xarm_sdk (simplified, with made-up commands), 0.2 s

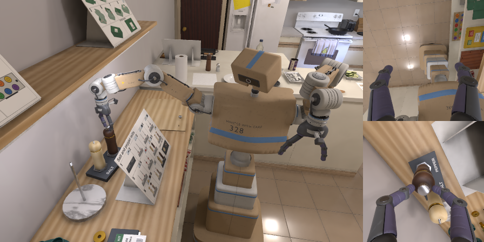R 210 -743 215, 0 0 -100, 53 85 0, 35, tips 0 -26 146, 0 25 147. L 378 157 342, 0 0 -100, 0 -100 0, 126, tips 0 75 146, 0 -74 147. Base. Camera 1065 -162 902, -81 -17 -56, -21 98 1
right.set_servo_cartesian([210.3, -743.0, 215.4, 179.9, -0.3, 148.1])
right.set_gripper_position(235)
right.move_thumb(0.0, -26.1, 145.9)
right.move_index(0.0, 25.4, 146.8)
left.set_servo_cartesian([377.8, 156.9, 342.4, -179.9, 0.2, 0.0])
left.set_gripper_position(850)
left.move_thumb(0.0, 74.5, 146.0)
left.move_index(0.0, -74.1, 146.5)
base.move(0.0, 0.0, 0.0)

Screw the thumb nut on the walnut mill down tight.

right.set_servo_cartesian([209.8, -743.7, 215.7, 180.0, 0.1, 176.3])
right.move_thumb(0.0, -26.0, 145.9)
right.move_index(0.0, 25.5, 146.8)
left.set_servo_cartesian([377.8, 156.9, 342.5, -179.9, 0.1, 0.0])
